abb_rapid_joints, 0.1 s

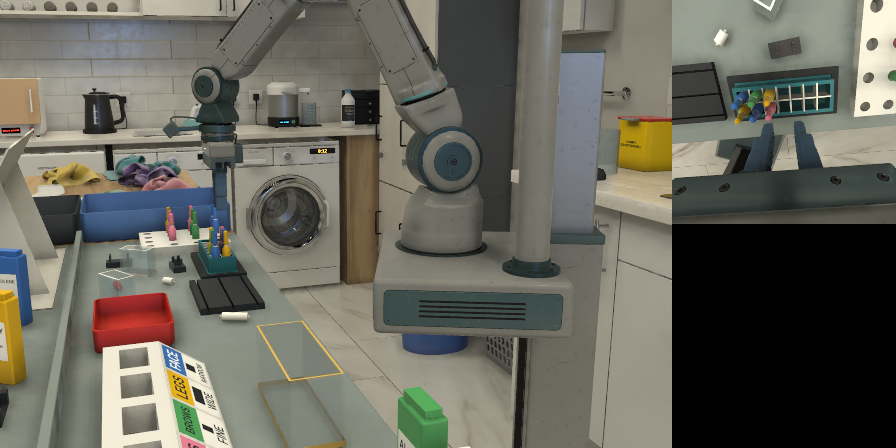R joints -15 20 -27 117 12 45 -43, 483 -61 130, 1 -1 -100, 40 -92 1, 22. Torso joints 538. Base. Camera 110 1258 381, 11 -97 -21, -99 -11 -1
MoveAbsJ [-14.8,20.1,-26.9,117.4,12.3,44.9,-43.3], vmax, fine, tool0;
g_MoveTo 21.6;
Set_torso [537.6];
Set_base [0.0,0.0,0.0];

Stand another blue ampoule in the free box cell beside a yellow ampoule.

MoveAbsJ [-8.0,23.3,-26.8,112.4,13.6,47.2,-49.9], vmax, fine, tool0;
g_MoveTo 22.8;
